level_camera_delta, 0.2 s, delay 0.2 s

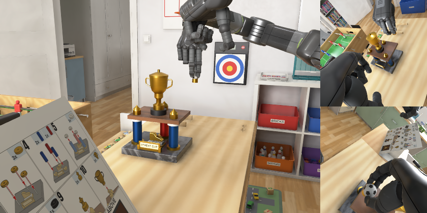R 110 125 911, 1 100 0, -16 0 -99, 22, tips 14 26 124, 24 63 126, 6 63 125, -10 42 56, -22 42 51. L 116 46 653, 12 99 8, 54 0 -84, 28, tips 16 -17 107, 16 -76 108, 6 -44 74, -10 -40 66, -21 -39 60. Base. Camera 1125, 0 25 97, 100 0 0

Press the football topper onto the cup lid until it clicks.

R413448491500498501485t504530490i497484494m500489495r500500500l500500500 L501500500500500500499t500500500i500500500m500500500r500500500l500500500 B500500500
